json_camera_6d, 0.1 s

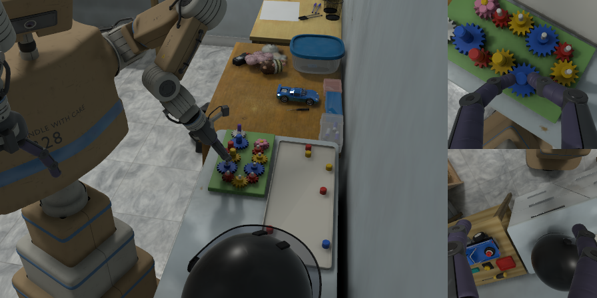R -325 72 737, 0 80 60, 56 -50 66, 126, tips 0 -74 146, 0 74 147. L 6 15 1291, 50 56 66, 37 56 -74, 13, tips 0 14 145, 0 -15 146. Base. Camera 856, 0 -80 -60
{"right": {"position": [-0.325, 0.072, 0.737], "rotation": [-0.825, -0.339, 0.452, 0.565, -0.498, 0.658], "gripper": 0.126, "thumb": [0.000, -0.074, 0.146], "index": [0.000, 0.074, 0.147]}, "left": {"position": [0.006, 0.015, 1.291], "rotation": [0.785, -0.615, -0.073, 0.367, 0.558, -0.744], "gripper": 0.013, "thumb": [0.000, 0.014, 0.145], "index": [0.000, -0.015, 0.146]}, "base": [0.000, 0.000, 0.000]}

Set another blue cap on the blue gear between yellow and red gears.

{"right": {"position": [-0.325, 0.072, 0.737], "rotation": [-0.825, -0.338, 0.453, 0.565, -0.498, 0.658], "gripper": 0.126, "thumb": [0.000, -0.074, 0.146], "index": [0.000, 0.074, 0.147]}, "left": {"position": [0.006, 0.018, 1.292], "rotation": [0.785, -0.615, -0.074, 0.367, 0.558, -0.744], "gripper": 0.000, "thumb": [0.000, 0.006, 0.142], "index": [0.000, -0.003, 0.141]}, "base": [0.000, 0.000, 0.000]}
